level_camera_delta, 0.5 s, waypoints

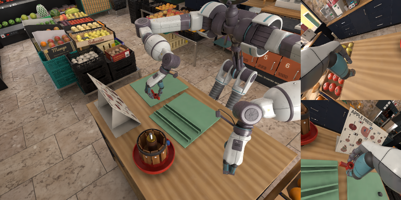R -46 794 897, -1 100 1, -99 0 -17, 25, tips 21 35 153, 34 81 155, 8 79 154. L 250 762 370, 0 100 0, 38 0 93, 12, tips 21 -35 153, 23 -81 155, 8 -54 92. Base. Camera 1806, -7 68 73, 99 10 0

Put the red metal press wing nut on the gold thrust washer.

R488421321500476500485t501516496i499492498m500492497 L501500500500500500499t500500500i500500500m500500500 B500500500
